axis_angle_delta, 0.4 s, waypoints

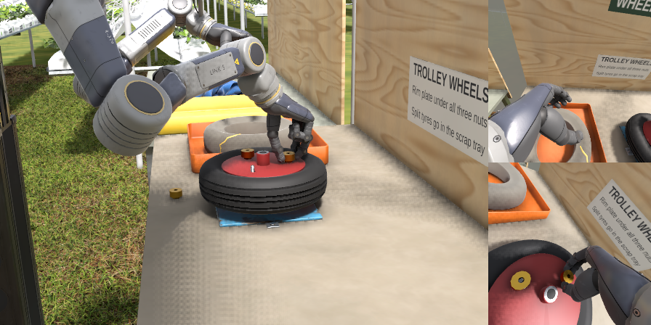R 497 -69 108, 0 0 -100, 89 46 0, 19, tips 15 30 124, 24 64 125, 7 64 125, -10 41 58, -21 41 52. L 460 311 242, 23 -64 -73, -96 -27 -6, 65, tips 15 -7 124, 21 -87 125, 4 -87 126, -13 -87 122, -28 -89 109. Base. Camera 290 -1254 457, 9 95 -29, 99 -11 -3

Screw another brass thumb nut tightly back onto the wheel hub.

right position: 0.0 0.1 0.0; rotation: 0.00 0.00 -1.00 52.7; gripper: 0.4; thumb: 0.4 2.4 -0.9; index: -0.2 -1.3 -0.4; middle: -0.1 -1.2 -0.5; ring: -0.1 0.1 -0.1; little: 0.0 0.1 -0.2
left position: 0.0 0.0 0.0; gripper: 6.5; thumb: 0.0 0.0 0.0; index: 0.0 -0.1 0.0; middle: 0.0 -0.1 0.0; ring: 0.0 0.0 0.0
base: 0.0 0.0 0.0
